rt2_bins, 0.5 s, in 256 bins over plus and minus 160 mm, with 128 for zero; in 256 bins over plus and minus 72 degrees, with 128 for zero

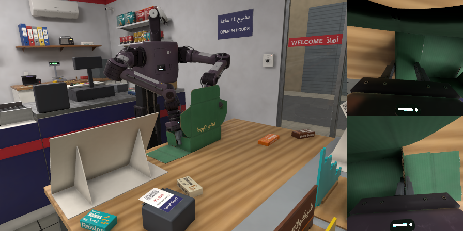R 459 -187 42, 30 0 -95, 0 -100 0, 2. L 443 48 69, 0 -4 -100, 2 -100 4, 52. Base. Camera 1310 -962 493, -73 63 -25, 66 75 -5

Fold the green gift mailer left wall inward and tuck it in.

0 128 127 128 128 128 128 254 127 140 112 139 128 128 225 128 128 128
